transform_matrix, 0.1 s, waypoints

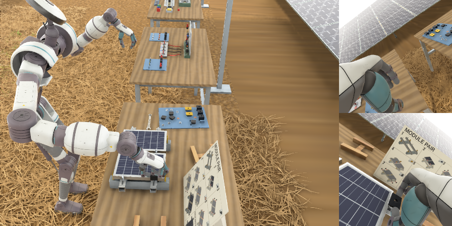R 728 -662 123, 0 0 -100, 100 0 0, 17, tips 24 32 133, 26 83 135, 8 56 79. L 444 524 291, 0 1 -100, -100 0 0, 40, tips 21 -28 153, 33 -89 155, 9 -88 155. Base. Camera 807 -1739 1232, -1 83 -56, 100 3 2
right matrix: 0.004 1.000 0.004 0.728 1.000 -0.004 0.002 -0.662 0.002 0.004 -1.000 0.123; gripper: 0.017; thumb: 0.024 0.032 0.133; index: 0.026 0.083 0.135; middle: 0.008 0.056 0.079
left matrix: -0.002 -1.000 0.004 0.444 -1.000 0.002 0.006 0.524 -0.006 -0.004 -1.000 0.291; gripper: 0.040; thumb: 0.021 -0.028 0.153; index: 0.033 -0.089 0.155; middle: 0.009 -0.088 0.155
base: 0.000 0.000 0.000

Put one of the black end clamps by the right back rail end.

right matrix: -0.003 1.000 0.005 0.728 1.000 0.003 0.001 -0.662 0.001 0.005 -1.000 0.109; gripper: 0.002; thumb: 0.025 0.039 0.131; index: 0.027 0.075 0.132; middle: 0.009 0.056 0.079
left matrix: -0.002 -1.000 0.004 0.445 -1.000 0.002 0.006 0.523 -0.006 -0.004 -1.000 0.290; index: 0.034 -0.089 0.155
